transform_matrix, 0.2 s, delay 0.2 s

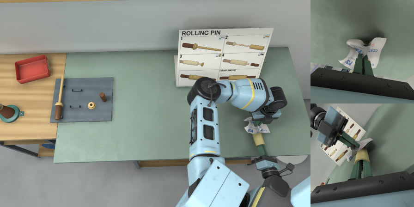R 402 131 40, 71 68 -19, 45 -64 -62, 7. L 468 190 58, -14 -15 -98, 69 -73 1, 3. Base. Camera -76 362 1097, 29 23 -93, 63 -78 0
right matrix: 0.542 0.452 0.708 0.402 -0.353 -0.642 0.681 0.131 0.762 -0.619 -0.188 0.040; gripper: 0.007
left matrix: 0.715 0.686 -0.135 0.468 0.671 -0.727 -0.146 0.190 -0.199 0.013 -0.980 0.058; gripper: 0.003
base: 0.000 0.000 0.000

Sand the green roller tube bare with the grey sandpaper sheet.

right matrix: 0.571 0.415 0.709 0.403 -0.395 -0.619 0.679 0.130 0.720 -0.667 -0.189 0.041; gripper: 0.022
left matrix: 0.714 0.687 -0.137 0.444 0.673 -0.727 -0.139 0.169 -0.195 0.007 -0.981 0.058; gripper: 0.006
